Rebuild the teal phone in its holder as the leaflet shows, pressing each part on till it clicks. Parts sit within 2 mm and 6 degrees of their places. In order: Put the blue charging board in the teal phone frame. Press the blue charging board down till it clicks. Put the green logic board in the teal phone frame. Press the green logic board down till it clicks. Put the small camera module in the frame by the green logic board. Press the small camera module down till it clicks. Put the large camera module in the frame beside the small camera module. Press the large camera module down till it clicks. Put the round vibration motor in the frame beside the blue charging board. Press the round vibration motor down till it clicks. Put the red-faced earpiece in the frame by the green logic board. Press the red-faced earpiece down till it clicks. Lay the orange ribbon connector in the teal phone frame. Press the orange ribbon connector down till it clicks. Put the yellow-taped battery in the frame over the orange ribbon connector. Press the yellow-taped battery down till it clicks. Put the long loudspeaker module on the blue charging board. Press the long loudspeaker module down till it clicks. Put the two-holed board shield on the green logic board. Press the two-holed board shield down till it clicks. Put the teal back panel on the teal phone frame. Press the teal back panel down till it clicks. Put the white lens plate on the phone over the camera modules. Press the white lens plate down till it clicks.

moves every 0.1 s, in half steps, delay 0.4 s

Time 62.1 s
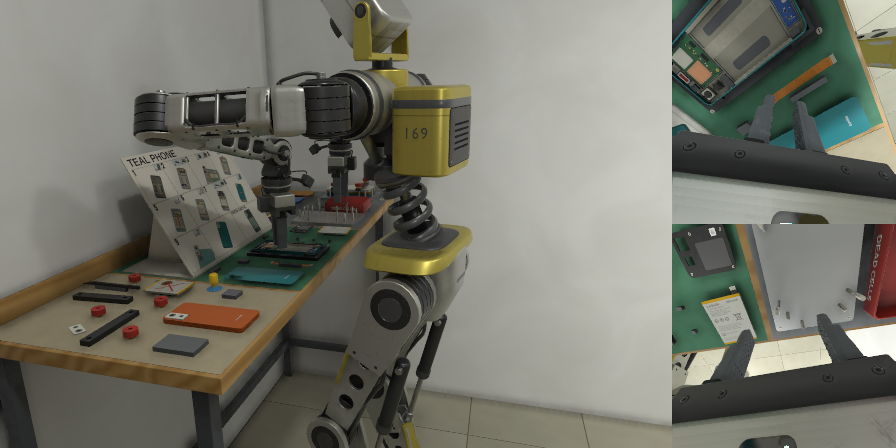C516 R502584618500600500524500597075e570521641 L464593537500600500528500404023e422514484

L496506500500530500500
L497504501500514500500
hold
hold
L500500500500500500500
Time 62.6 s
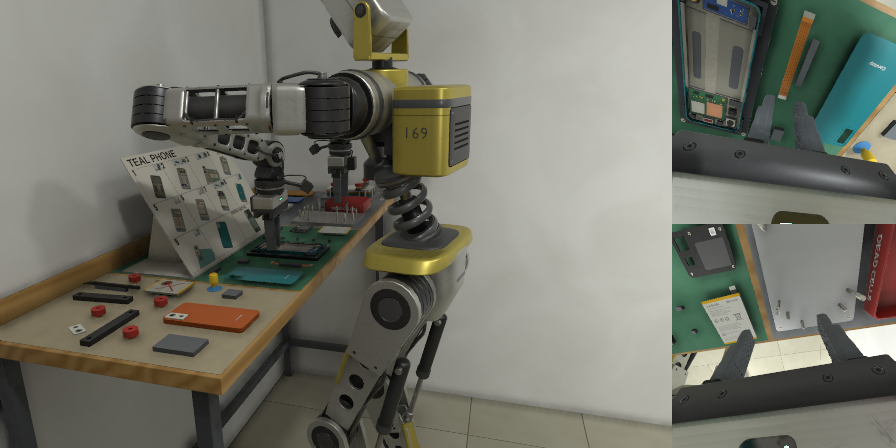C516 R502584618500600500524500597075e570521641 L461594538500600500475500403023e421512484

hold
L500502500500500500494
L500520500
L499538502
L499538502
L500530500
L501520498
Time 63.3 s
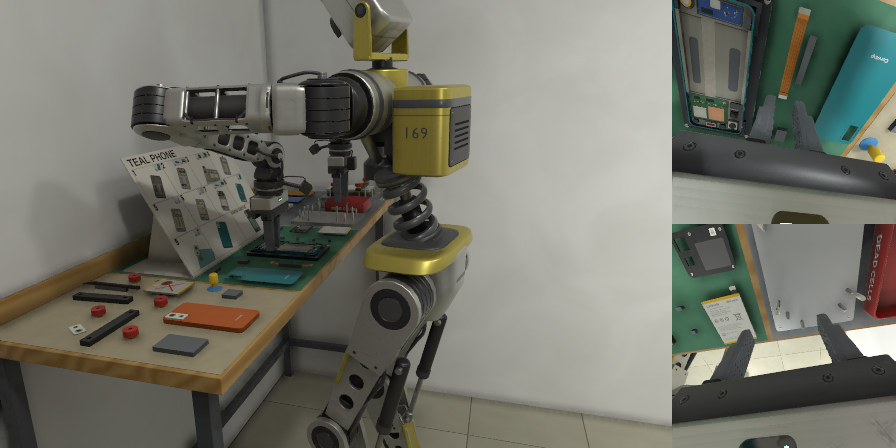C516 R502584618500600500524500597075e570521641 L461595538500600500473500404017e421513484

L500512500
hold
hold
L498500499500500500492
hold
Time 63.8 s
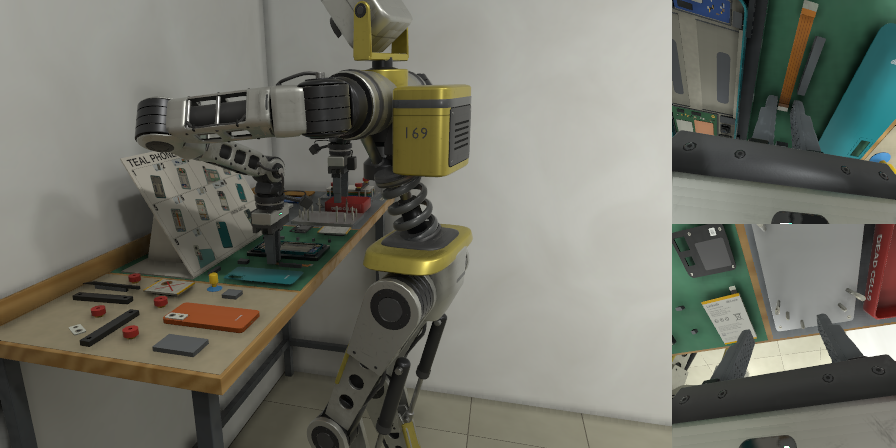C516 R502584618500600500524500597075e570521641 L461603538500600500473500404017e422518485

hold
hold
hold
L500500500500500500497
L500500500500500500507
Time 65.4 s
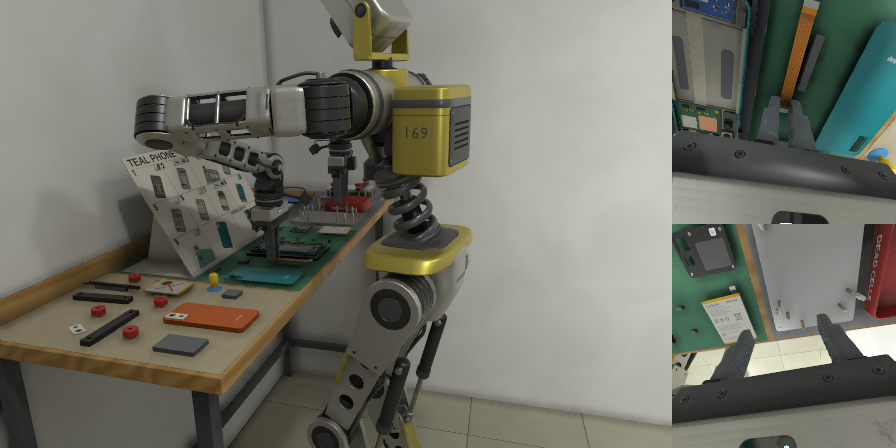C516 R502584618500600500524500597075e570522641 L461598540500600500473500404011e422514486

L503528556500502500500
L500520526
hold
hold
hold
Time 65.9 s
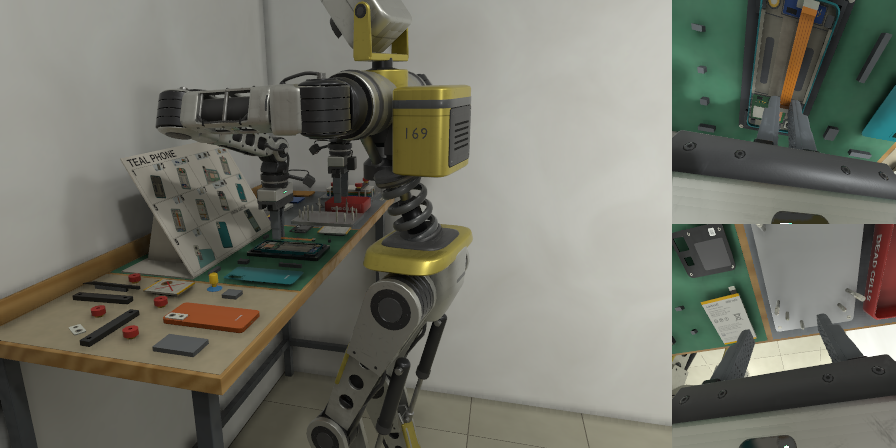C516 R502584618500600500524500597075e570522641 L462595560500600499471499404011e426514501

L499512502
L499520502
L499518502
L500510500500500500510
L500504500500500500505
L504500498
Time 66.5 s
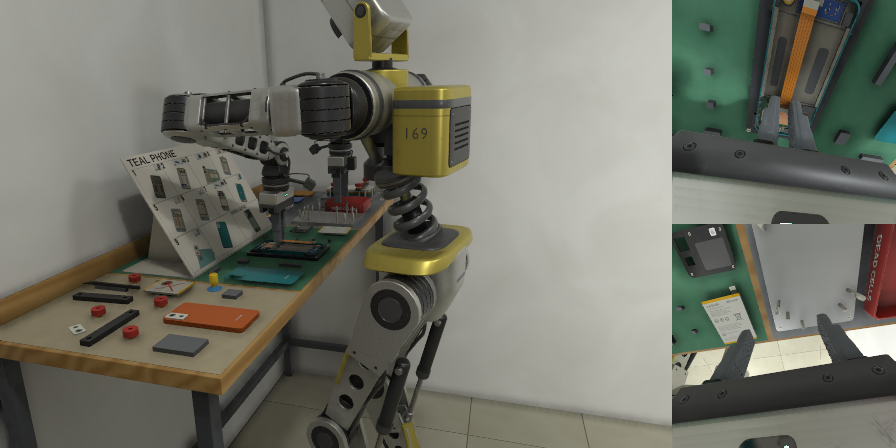C516 R502584618500600500524500597075e570522641 L462598562500600500471500404011e428517504

L520496494
L538494488
L548494487
L546498486
L527500491
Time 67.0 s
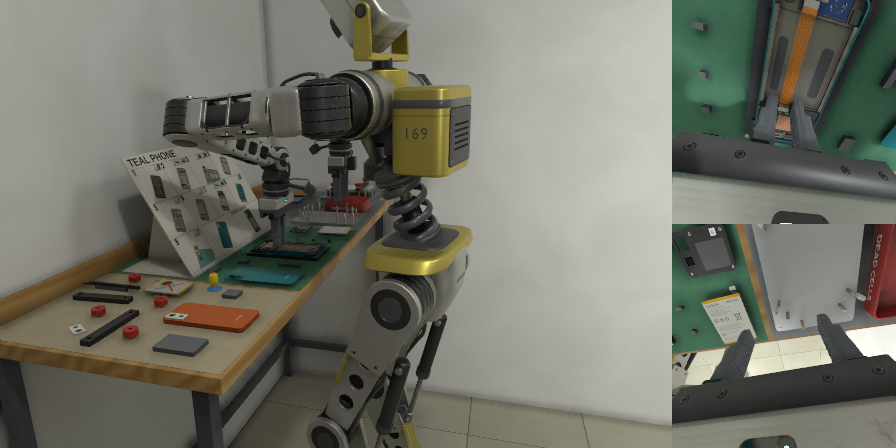C516 R502584618500600500524500597075e570522641 L463600562500600500471500404016e428518505

hold
L500500500
L500500500500500500490
hold
hold
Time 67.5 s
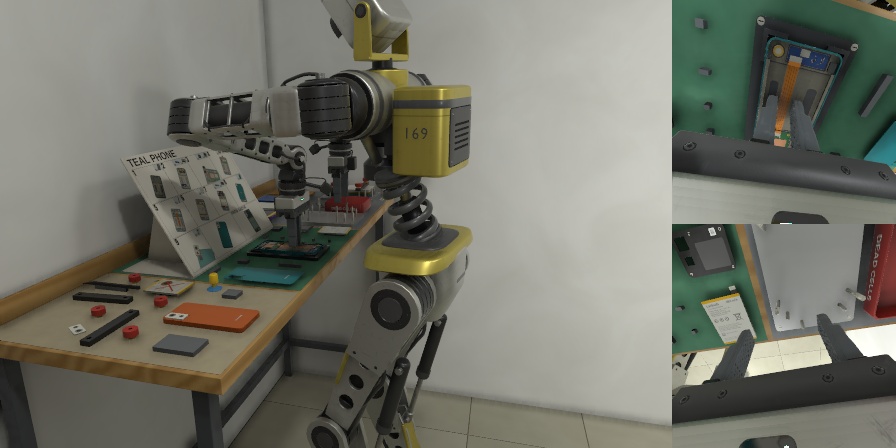C516 R502584618500600500524500597075e570522641 L473599559500600500471500404016e429518507

hold
hold
L500508500
L500514500
L500516500
L500518500
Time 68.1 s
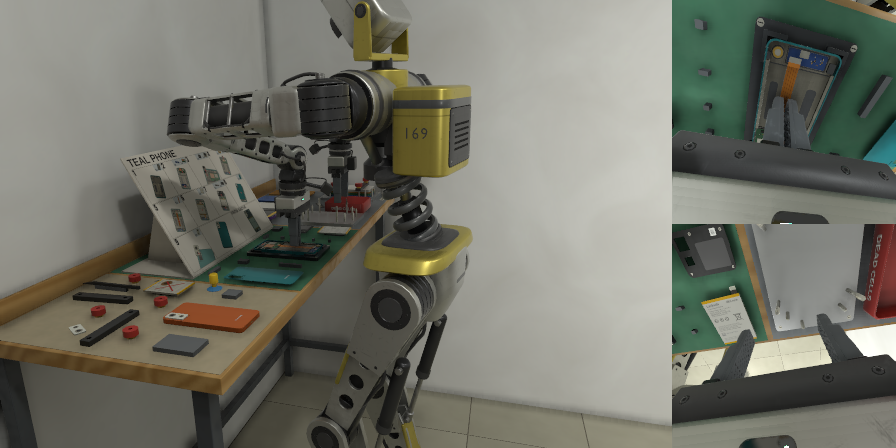C516 R502584618500600500524500597075e570522641 L473599559500600500471500404003e429518507

hold
hold
R492506474 L500502500
R485512441 L498484496500500500540
R477524415 L486462477500500500540
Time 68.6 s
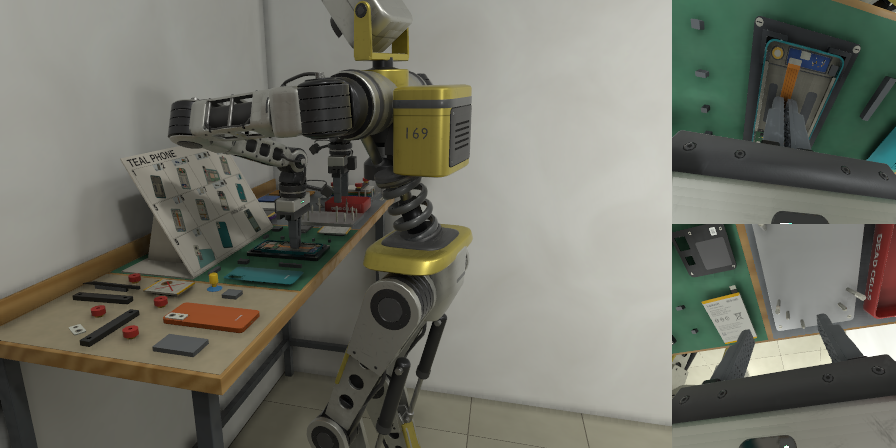C516 R502584618500600500524500597075e570522641 L473601559500600500471500404003e429519507

R476536405 L469450451500500500540
R482544426 L449466422500500500540e464460410
R490542456 L435486399500500500532e466470383
R496526479 L432496390e476478370
Re493500500 L432496390e490480360
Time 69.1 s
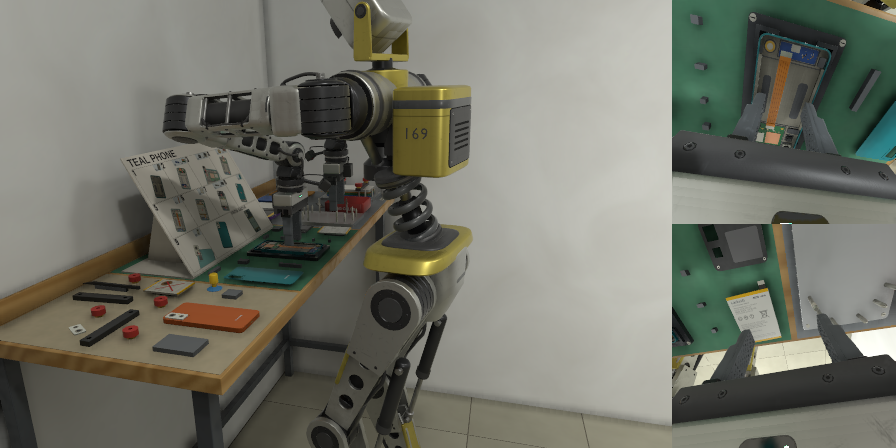C516 R498590601500600500524500597075e558532641 L469594553499600500471500404055e426514501

L430496389e503480354
L430496389498498499500
L432498390
L434498394
L444498412e551510390
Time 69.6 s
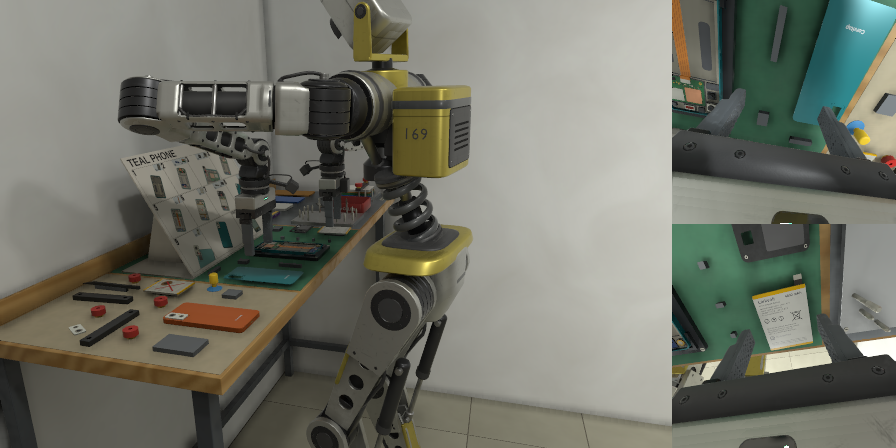C516 R496595595500600500524500597075e553536640 L450591524500600501471500404087e421508465

L460498435e543514423
L477498465e525512459
Le507504488
hold
hold
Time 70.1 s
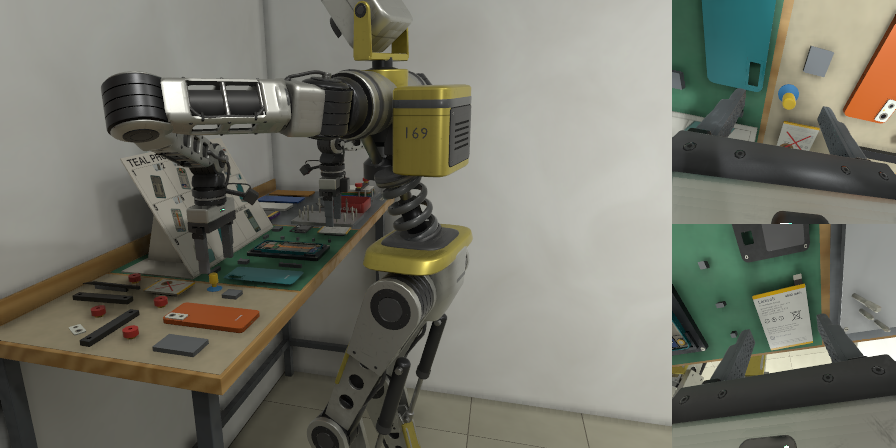C516 R496595595500600500524500597075e553536640 L435591499500600500471501404087e433509432

R502512501
R502526501
R501528503
R500520500
R500514500
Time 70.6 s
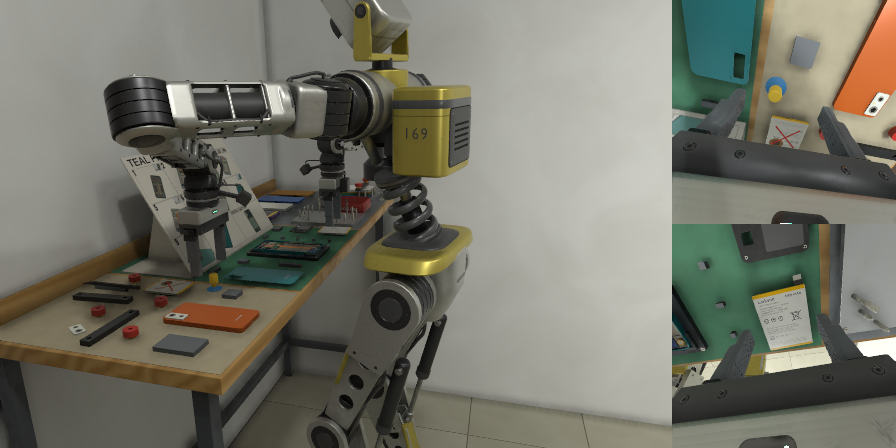C516 R496596595500600500524500597075e553537640 L434590498500600500471500404087e434509431

R500508500
hold
hold
R500500500500500500484
hold
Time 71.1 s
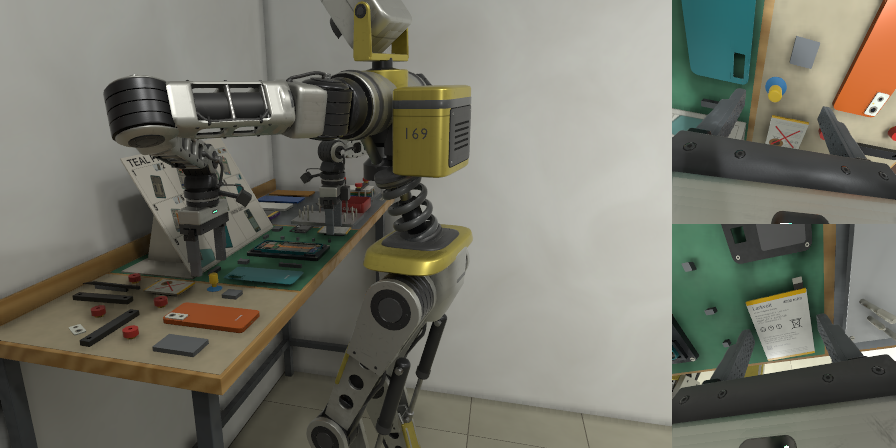C516 R496601596500600500524500597075e553538640 L434590498500600500471500404087e434509431

hold
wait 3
R500488500
R498474496
R488460481
R475456461
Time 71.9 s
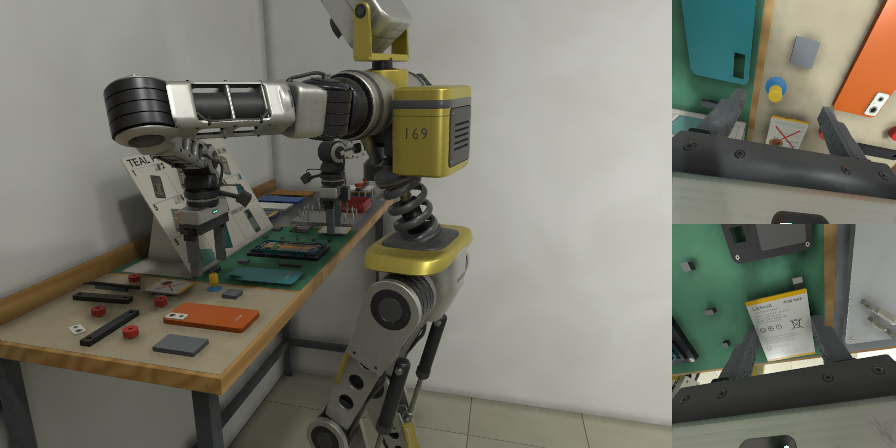C516 R496601596500600500524500597062e553538640 L434591498500600500471500404087e434509431

R460472435500502500500
R447490414500504500500
R441500405500506500500
R439500404
R441500405500504500500e390514439
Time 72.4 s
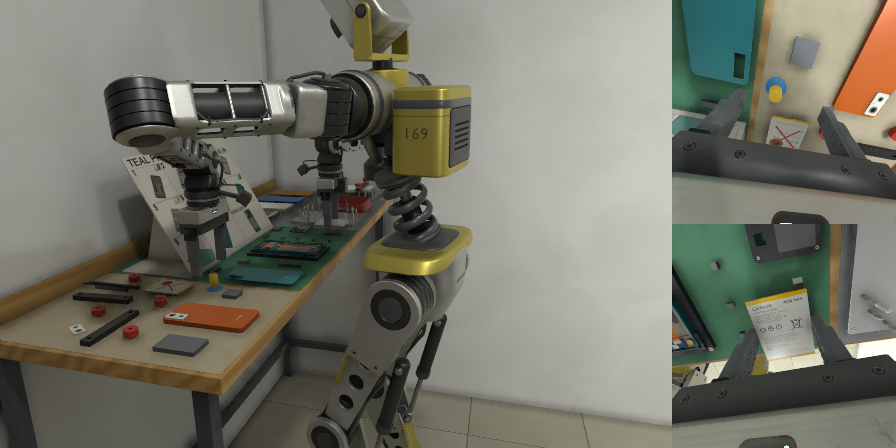C516 R493593590500600500524500597062e542541638 L434590498500600500471500404087e434509431

R445502410500504500500e399496443
R458514434e435502453 L500502500
R476524462e472512469
R492518483497502501500e492510486
hold
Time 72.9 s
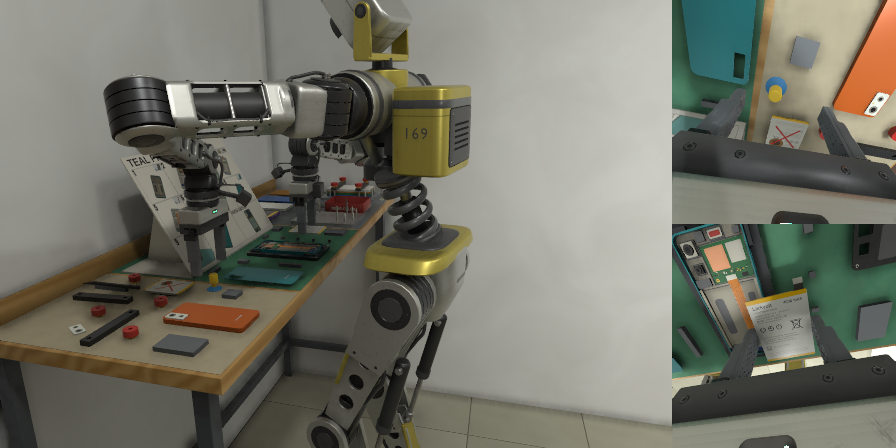C516 R476593564500600501528499596062e512549623 L434590498500600500471500404087e434509431

hold
hold
hold
R502510501
R504518500500498500500
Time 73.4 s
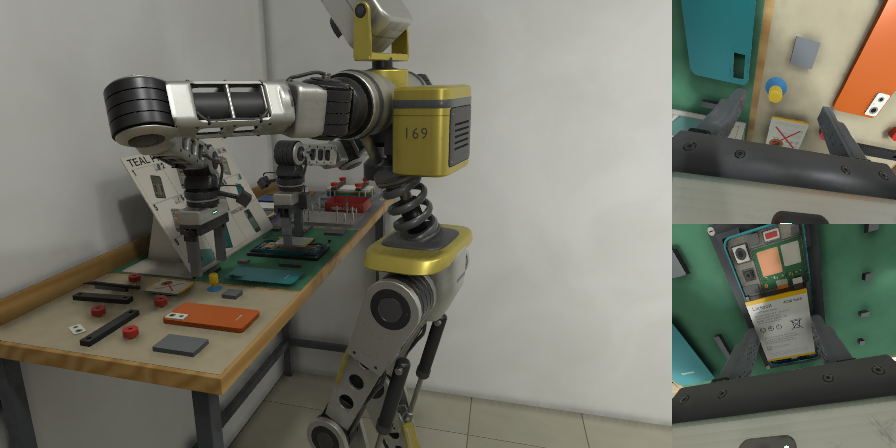C516 R472596557500600500530500595062e508550619 L434591498500600500471500404087e434509431

R504518500
R500510500500500500506
hold
R500502500
hold
hold
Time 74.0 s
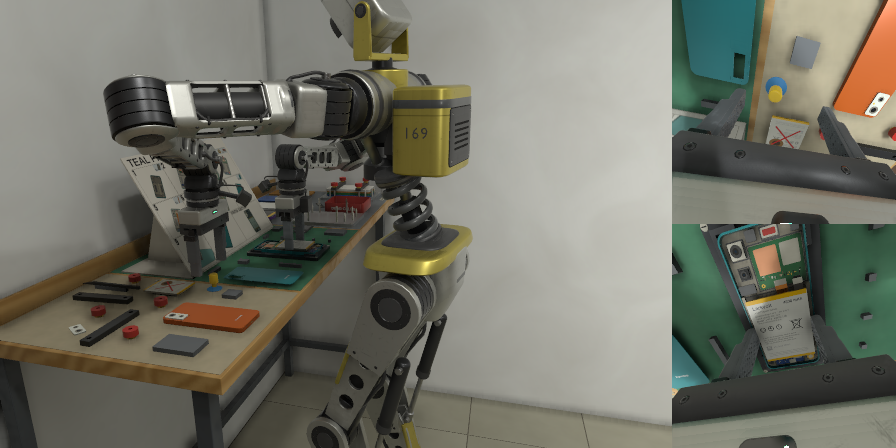C516 R472600557500600500529500596062e509551619 L434591498500600500471500404087e434509431

hold
R500500500
R500496500
R500492500500500500460
R500492500500500500460
R501496498500500500460
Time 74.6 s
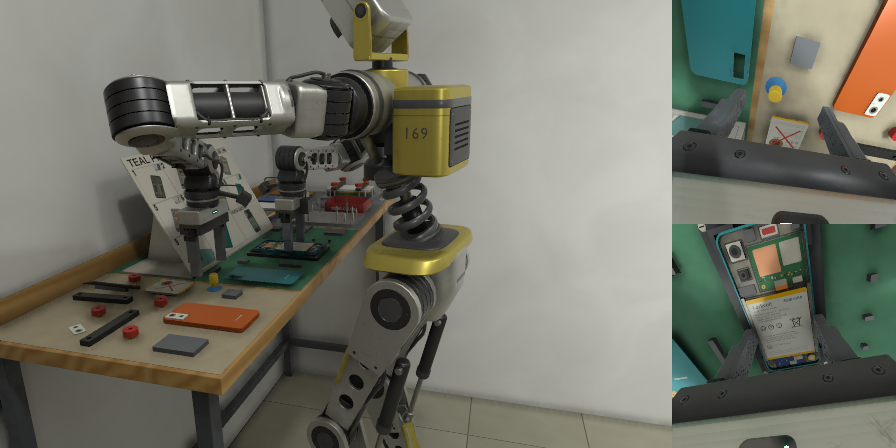C516 R472600557500600500529500596068e509551619 L434591498500600500471500404087e434509431

R500500500500500500489
hold
hold
R500502500
R500510500
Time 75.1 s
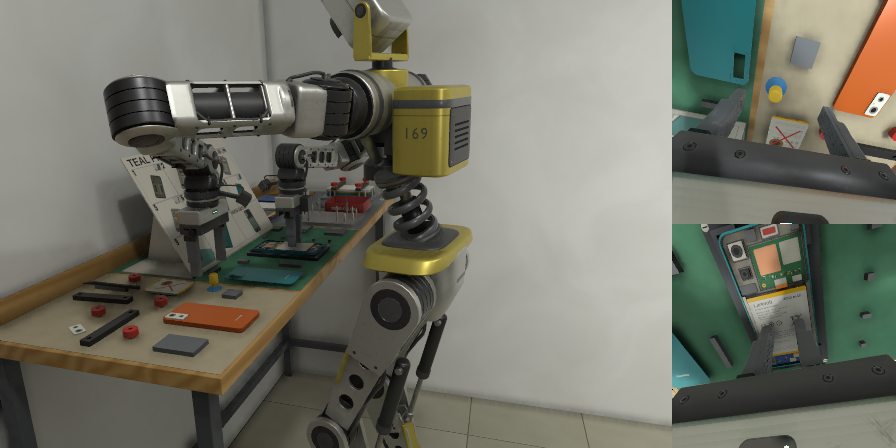C516 R472598557500600500529500596024e509551619 L434591498500600500471500404087e434509431

R500518500
R500522500
R503526499
R503528499
hold
hold
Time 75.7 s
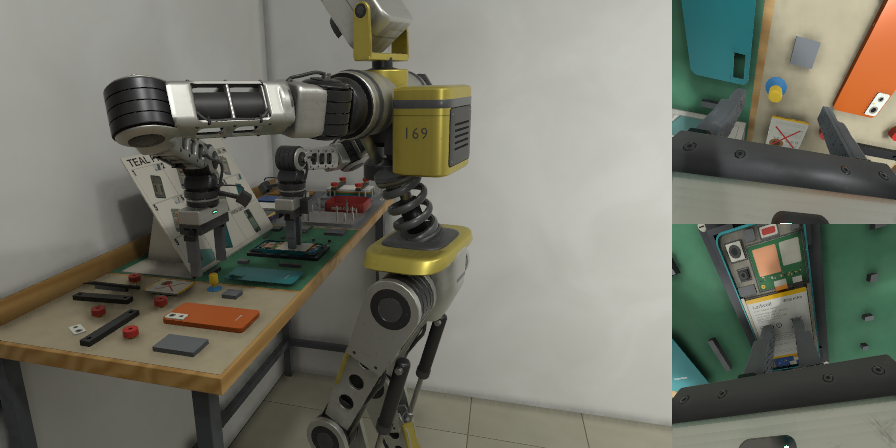C516 R472600557500600500529500596024e509551619 L434591498500600500471500404087e434509431

hold
R503506499
R502486504500498500505
R503462525499492502500
R504450554499482502500
R506464586500468500500
R508480608500454500500
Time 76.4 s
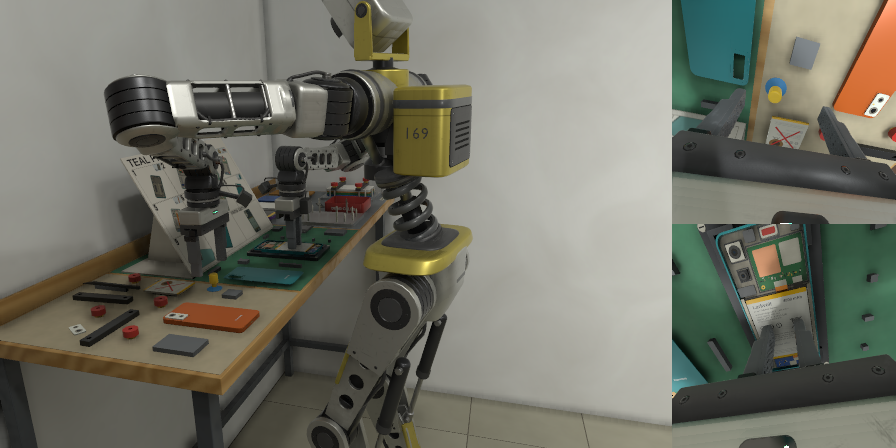C516 R472600557501600500529499596024e509551619 L434591498500600500471500404087e434509431

R509486618500444500500
R508486620500440500500
R508486620503440499500
R511488619503440499500
R510490621500438500500
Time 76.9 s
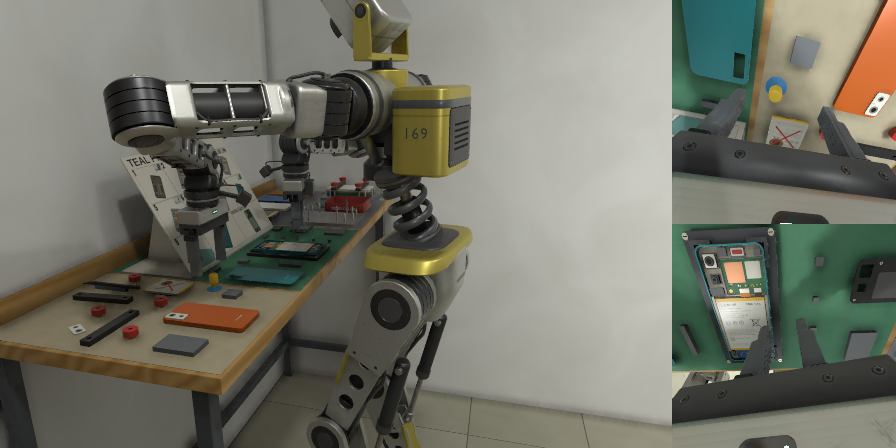C516 R474591578500600500501500600029e523539634 L434591498500600500471500404087e434509431

R508492620500438500500
R508494620502438501500
R511496619503438499500
R511498619501438498500
R510498621500440500500
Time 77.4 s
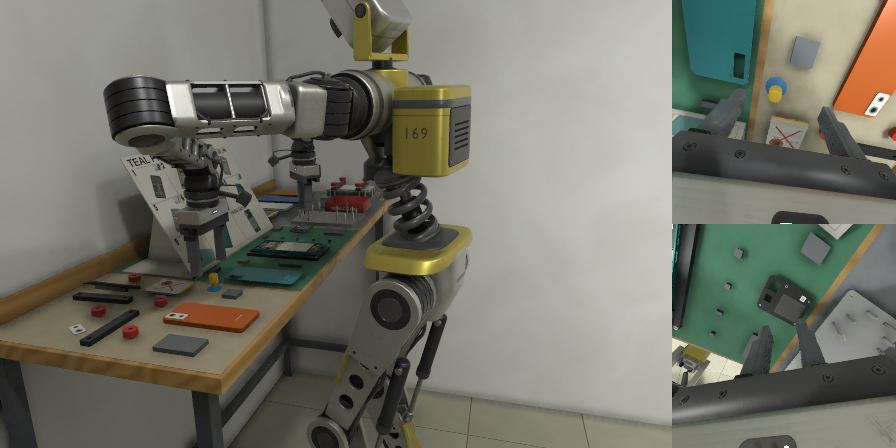C516 R477587611500600499447501585029e544528643 L434591498500600500471500404087e434509431

R508500620502440501500
R508500620502438501500
R510500621503438499500
R511502619501438498500
R509508616501440498500
